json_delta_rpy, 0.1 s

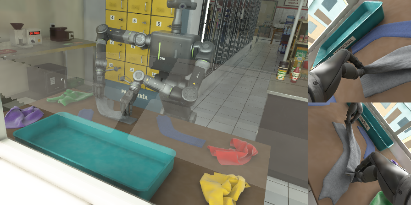R 318 -339 858, 2 2 -100, 84 54 3, 0, tips 13 38 124, 21 48 125, 3 49 126, -13 47 121, -28 49 110. L 435 -78 858, 3 0 -100, -100 0 -3, 0, tips 16 -37 125, 21 -51 126, 8 -50 127, -12 -47 122, -27 -49 110. Base. Camera 1517 612 1463, -84 -40 -38, -46 88 9

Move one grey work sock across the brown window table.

{"right": {"position": {"x": -4.7, "y": 2.5, "z": -5.2}}, "left": {"position": {"x": -4.9, "y": 2.5, "z": -5.7}}}
